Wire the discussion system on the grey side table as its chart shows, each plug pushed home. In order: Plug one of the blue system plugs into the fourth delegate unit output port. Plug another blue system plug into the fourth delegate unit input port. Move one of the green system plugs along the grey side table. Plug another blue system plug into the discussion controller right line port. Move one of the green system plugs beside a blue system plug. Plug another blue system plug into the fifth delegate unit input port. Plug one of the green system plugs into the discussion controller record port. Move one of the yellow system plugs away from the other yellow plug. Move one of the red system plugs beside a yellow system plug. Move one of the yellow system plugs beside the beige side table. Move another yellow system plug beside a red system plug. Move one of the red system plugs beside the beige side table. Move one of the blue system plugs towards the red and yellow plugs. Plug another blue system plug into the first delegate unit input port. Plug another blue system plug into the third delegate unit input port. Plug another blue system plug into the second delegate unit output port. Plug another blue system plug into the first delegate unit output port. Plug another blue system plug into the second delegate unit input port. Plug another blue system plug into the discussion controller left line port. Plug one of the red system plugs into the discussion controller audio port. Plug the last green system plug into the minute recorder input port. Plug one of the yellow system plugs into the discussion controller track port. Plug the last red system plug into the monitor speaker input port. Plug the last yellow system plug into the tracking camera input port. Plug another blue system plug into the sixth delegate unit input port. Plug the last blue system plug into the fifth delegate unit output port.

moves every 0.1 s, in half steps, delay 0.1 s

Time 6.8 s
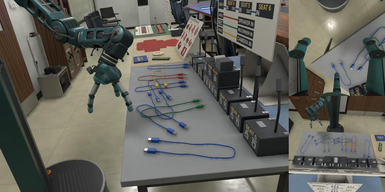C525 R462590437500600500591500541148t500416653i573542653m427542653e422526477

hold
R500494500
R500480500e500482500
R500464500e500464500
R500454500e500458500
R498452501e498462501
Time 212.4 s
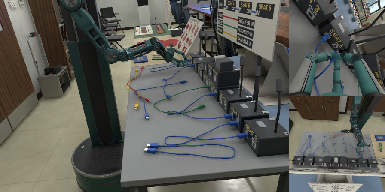C525 R556608591587550495519457412004t500485651i501501644m487508651e444578569

R512526406498492496500m522485484
R513526412499494498500m522485484
R512522424499494498500m522485484
R512518440499496498500m522485484
R508514455499496498500m522485484
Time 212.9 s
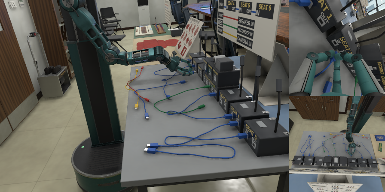C525 R560614566588547501525456414005t500485651i501501644m487508651e448576559

R505506475m522484484
Rm522484484
Rm522484484
Ri492495494m522484484
Rm522484484
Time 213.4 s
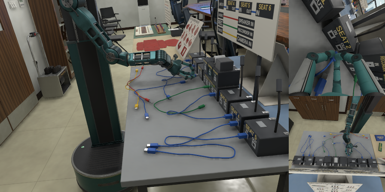C525 R561616560589546503526455414005t500485651i501501644m487508651e450575556

R507500501m522484484
R514502502m521484484
R514500502t499518490m521484484
R510500502t499518490m521484484
R509498500t499518490m521483484
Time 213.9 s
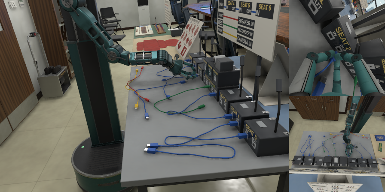C525 R563616561589546502526455414005t500485651i501501644m487508651e452573556

R509500500t499518490m521483484
R507500501t499518490i493495495m521483484
R507500501t499518490i496497497m521483484
R509500500t499518490i496497497m521483484
R513500500t499521488i493495495m524481481
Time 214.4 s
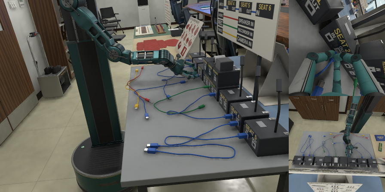C525 R565616561589546502526455414004t500485651i499500643m487508651e454572556

R518500500t499523486i490494492m527479477
R522502500t499526484i488492490m530478474
R527502500t499526484i488493491m530478474
R530502500t500525484i486492489m531482475
R533502499499502503500
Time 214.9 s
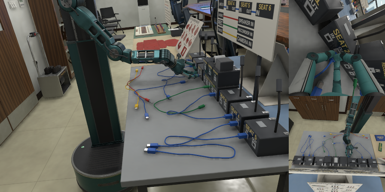C525 R566615561588547503526456414004t500486651i499499642m487508650e457570556

R536502499498502505500
R534506500499500494500
R531510499501500484500
R529510499500502491500
R529508499498502501500
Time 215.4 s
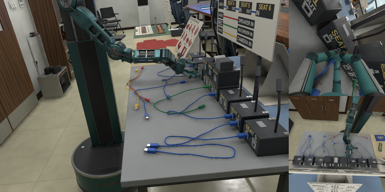C525 R567615561589545503525455414005t500486650i498499640m487508650e457570556

R522506500499500503500
R513506500
R513508500
hold
hold
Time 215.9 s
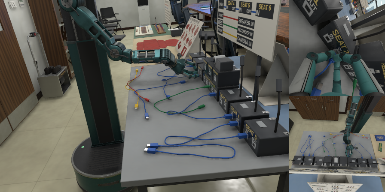C525 R566615561588547502526455414005t500486650i498499641m487508650e456570556

hold
R515508499
R513510500500500496500
R504510498
R495508498
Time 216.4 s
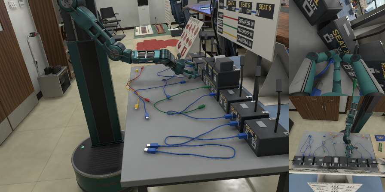C525 R566615561589546502525455414005t500486650i498499641m487508650e456571556

R493506499
hold
Rt500523486i490494491m529483478
Rt500517491i496497497m523487485
hold
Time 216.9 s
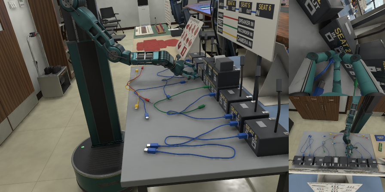C525 R565616561589545502525455414005t500486650i498499642m487508650e454572556

R499498498500502496500
R497496499500502491500
R494494501502500490500
R496494500502500490500
R497498499
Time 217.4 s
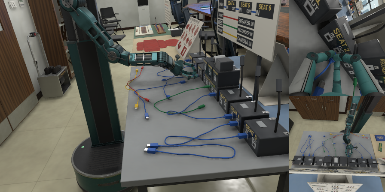C525 R565615561592540502522454414005t500485651i498499642m487508651e452574556

hold
hold
R502500499
R503500501501500497500
R505500502
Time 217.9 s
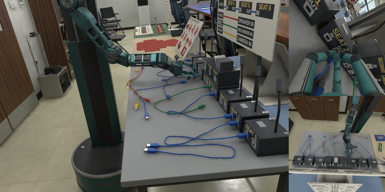C525 R565615560592538502521454414005t500485651i498499642m487508651e451574556

R505500502
R507500501
R504500500
R504498500
R506500499t500519489i494496494m524486483
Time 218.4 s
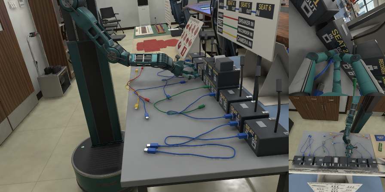C525 R566615561593537502520454414005t500485651i498499642m487508651e452573556

Rt500521488i492495493m526485482
Rt500523487i490494491m528483479
Rt500526484i487492488m531481475
hold
Rt500525484
R507498501
R512498501501500502500
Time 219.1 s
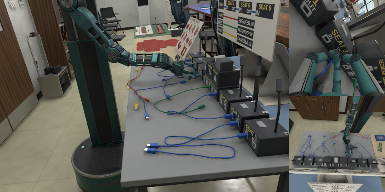C525 R566615561593537502520454414005t500485651i498499642m487508651e453573556

R515498499
R518500500
R518500500
R522500500
R524500499499500503500
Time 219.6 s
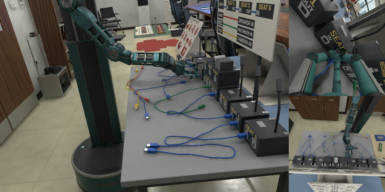C525 R568615561592538502521455413005t500486651i497499641m487508650e455571556

R522498500498500505500
R518500500500500496500i488493490
R518502500501500484500
R518500500500500491500
R518500500499500503500
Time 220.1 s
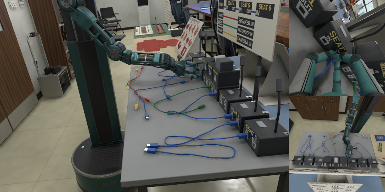C525 R569615561593535503520454413005t500486650i498499641m487508650e457570555

R511498499
R504498498
R502498499
hold
hold
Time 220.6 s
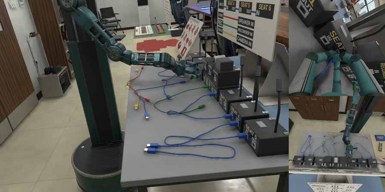C525 R569615561593538503521454414005t500486651i498499642m487508650e456571556

Rt500519489i490495492m525486483
Rt500507497i497498498m509495496
Rt500499500i501500500m500500501
Rt500499500i501501500m499500500
Rt500499499i502501500m499500499
Rm500500499
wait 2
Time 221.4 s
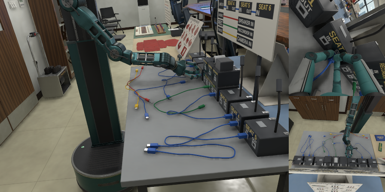C525 R569615561593537503521454414008t500482651i499499642m484509651e456571556

R489486501t500498500i503502501m498501500
R475470500t500497500
R460458492501504502500i505503502m498501500
R450452481501510502500t500498501i511506506m498501501
R439462462501522502500t500498502i514508508m498501501
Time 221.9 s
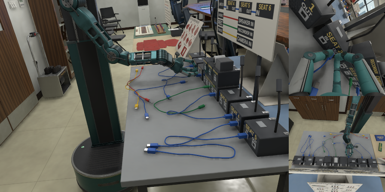C525 R564609560593538502520454413012t500480651i502501643m483510651e450575556

R434476442502532504500i513507507m498501501
R433486431503536505500t500498501i509505505
R436494430503536505500
R439500430502536504500i503502501
R442502431504538503500
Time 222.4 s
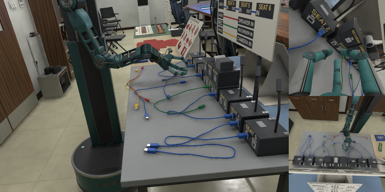C525 R546603544588542477498456410027t500477653i518511652m481511652e432582558

R442502431504538503500
R443502433502536504500
R442502431503538505500
R443504430503538505500
R443504430502538504500
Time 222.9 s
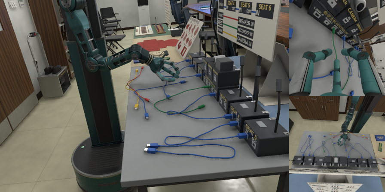C525 R530603524573546450468459415029t500477653i520511652m481511652e421585559

R443504433502538504500
R442504431503538505500
R442506431503536505500
R443508433502536504500
R443510435502538504500
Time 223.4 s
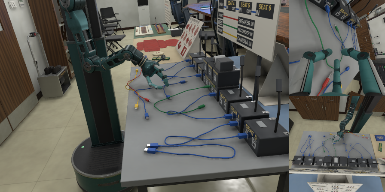C525 R513605504550551430442459430029t500477653i520511652m481511652e417585560

R443512435502538504500
R443516433502536504500
R445520438502534504500
R452524446502530504500
R462522457501526502500
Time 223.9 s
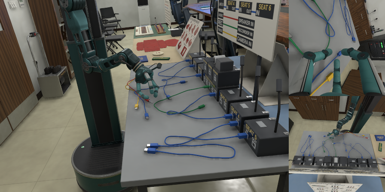C525 R497609486522554418423458452029t500477653i520511652m481511652e416585559

R472518467501520502500
R485510483
hold
hold
hold
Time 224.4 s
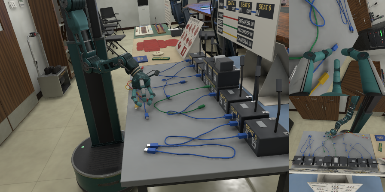C525 R490613478509555417417458463029t500477653i520511652m481511652e417585558

R502500486500502500500
R503502471
R506508463
R505512461
R503516467501502497500
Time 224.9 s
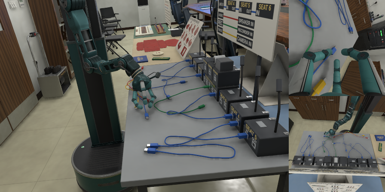C525 R491614472509555417417458464029t500477653i520511652m481511652e419585555

R502518474
R501522484500500500500
R502520490
R502516495
R499512498t500503500i498499500m502499500
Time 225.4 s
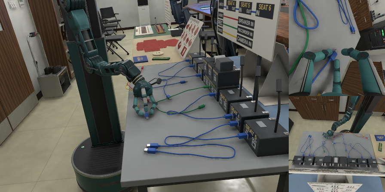C525 R491619467508555417416458464029t500477653i520511652m481511652e422584552

R500508500t500509500i493496500m506496500
R500506500t500503499i497498499m503498499
R500504500t500512494i485491492m515491492
Rt500501500i497498500m499500500
Rt500497501
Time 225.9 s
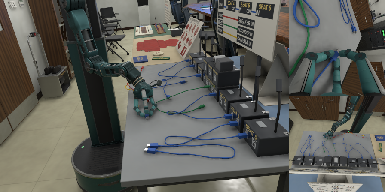C525 R491621466508555417416458464012t500483651i510506649m486508651e422584552

Ri502501504
Rt500507497i493496496m510494495
Rt500519491i480488485m523487486
R500502500m521488487
Rt500512494i495497497m514492492
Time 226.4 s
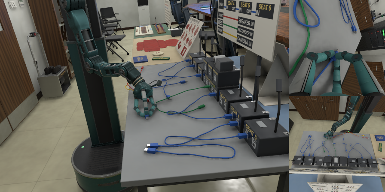C525 R491621466508555417416458464006t500484651i503502646m487508651e422584552

R501500502t500515492i492496495m519489488
R505492506500494500500t500518490i490494493m523487485
R510480511500488500500t500519489i489494492m523486484
R515470515500484500500m523486484
R522462520500480500500m523486484
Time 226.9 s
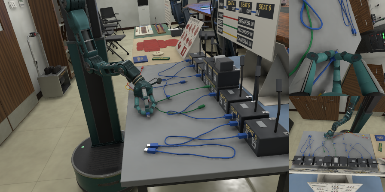C525 R493618468513555417419458459005t500485651i502501645m487508651e421584552

R531456529500474500500t500520489i489494492m524485483
R539452536500470500500t500520488i488493491m525485482
R550450544500468500500t500521488m525485482
R561448552500464500500t500524485i485491488m528483478
R569452559500462500500t500526483i482490485m531481475
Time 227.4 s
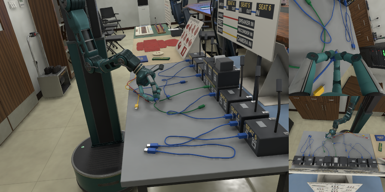C525 R504606479535555424433458439005t500485651i502501645m487508651e422584552

R571458562500464500500m531481475
R575466569500464500500m530481475
R573474575500464500500m530481475
R568482578500464500500m530481475
R564484584500464500500m530481475
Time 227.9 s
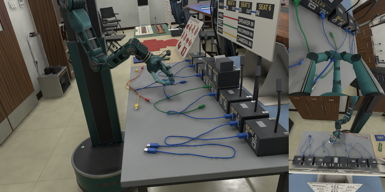C525 R525596498559554440458458420004t500485651i501501645m487508651e430582550

R560488588502464499500m530481475
R558490589502464499500m530481475
R552496590500468500500m530481475
R549498594500470500500i483491486m530480475
R545502599501470502500m530480475
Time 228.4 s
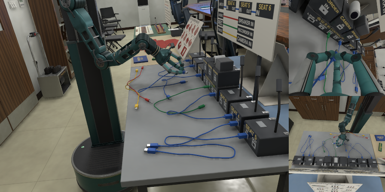C525 R541593524575554462485458411004t500485651i501501645m487508651e437580552

R540502599500472500500m530480475
R537506600502472499500m530480475
R530508601502474499500m530480475
R522512603500474500500t499526483m530480474
R516520604500474500500t499526483m530480474
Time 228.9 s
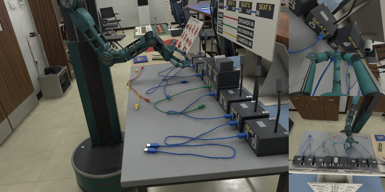C525 R551595552582554482508458410004t500485651i501501645m487508651e443578557

R510530601500476500500t499526483m530480474
R508540597500478500500t499526483m530480474
R511546594502482499500t499526483m530480474
R515548585501486497500t499526483m530479474
R519548571501490493500t499526483m530479474
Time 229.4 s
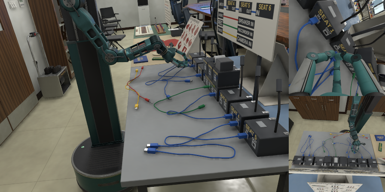C525 R554605580584554499526458413004t500485651i501501645m487508651e445577564

R522544556502494490500t499526483m530479474
R519536542502498490500t499526483m530479474
R516530530500498491500t499526483i484491487m529479474
R508518516t499526483m530479474
Rt499526483m530479474
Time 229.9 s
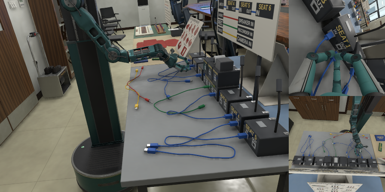C525 R560616593588547502526456414004t500485651i501501645m487508651e448576569

R502498499t499526483m530479474
Rt499526483m530479474
R502500499501500497500t499526483m530479474
R507500501501500493500t499526483i484492488m530479474
R513500502501500488500t499526483m530479474
R513500502502500490500t499526483i484492488m530478474
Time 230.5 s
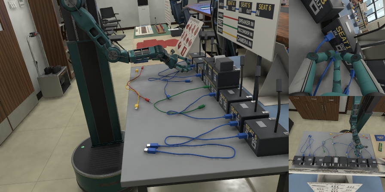C525 R561616593590544503525455414004t500485651i501501646m487508651e448576569

R509500500t499526483m530478474
R509500500t499526483i485492488m530478474
R509500500t499526483i485492488m530478474
R509500500t499526483i485492488m530478473
R508498498t499527482i485492488m530478473
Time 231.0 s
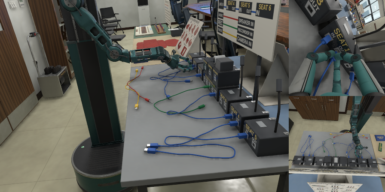C525 R564616593591541503523455414004t500485651i501501646m487508651e450575569

R509498500t499527482i485492488m530478473
R512500501t499527482i485492488m530478473
R513500500t499527483i485492489m530478473
R518500500t499527483i485492489m530478473
R518500500t499527482i486493489m530478473
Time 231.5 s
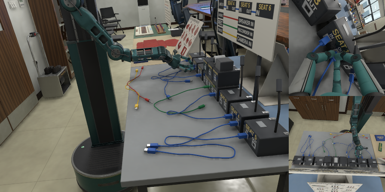C525 R566616593591541503523455414004t500485651i501501645m487508650e453573569

R521500501t499527483m530478473
R523498501500500504500t499527483i486493490m530478473
R525498500499500507500t499527482i486493490m530478473
R518500500500500496500t499527482i486493490m530477473
R516502501501500484500t500525484i482489483m531482475
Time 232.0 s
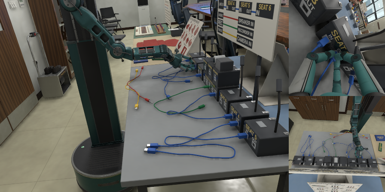C525 R567616593590544503525456414004t500485651i501501645m487508650e456571569

R518502500500500491500
R516500501499500503500
R509498500
R502498499
R500498500
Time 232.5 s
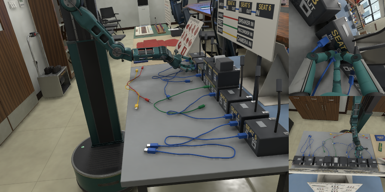C525 R567616593591541503524455414004t500485651i501501645m487508650e455572569

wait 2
Ri481489484m531482476
Rt500519490i489493491m524486484
Rt500505498i504502502m509495496
Rt500496501i515509507m497502501
Rt500495502i518510508m496503502
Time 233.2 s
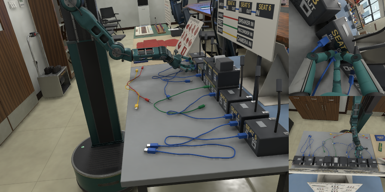C525 R567616593591541503524455414006t500484651i502501646m486508651e454572569

Rt500495501m496503501
R500502500i506503502m497502501
Rt500499500i505503502m499501500
Rt500501500i505503502
Rt500501500i506503502m501500500
Ri507504502
R500498500t500497500i510506502m498501500
R491484500i510506503
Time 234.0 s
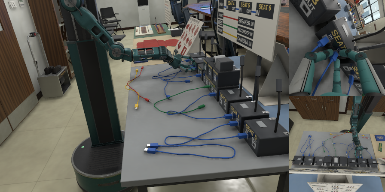C525 R567616593591541503523455414022t500480653i515509651m482510653e454572569

R478468498i510506503
R463458490499502503500i507504502
R451456476500506504500i499500500
R444468448501510506500i496498499
R440488423500514509500i495497499
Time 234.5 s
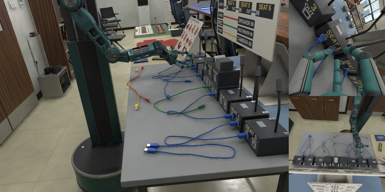C525 R560607591591542502523455414034t500477653i525515654m480512653e446577568

R442506411499516512500
R448516410501516511500
R454524416501516511500
R458526425500514509500
R467522441499512507500
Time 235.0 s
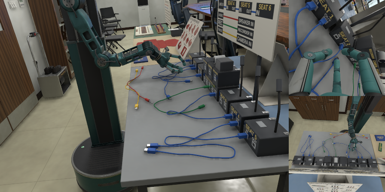C525 R545609568585551490515457411030t500477653i521512653m480512653e433582563

R475520457501510506500
R487510475
hold
R500500500498500501500
hold
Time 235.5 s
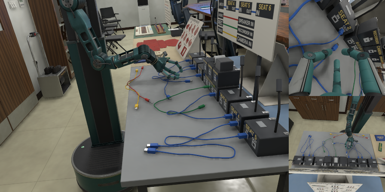C525 R539612557582554485511458410030t500477653i520512653m480512653e429583561

hold
R514500497t500503500i498499500m502499500
R529502494t500505498i493496497m506496497
R537508492t500502500i498499500m502499500
R538512491
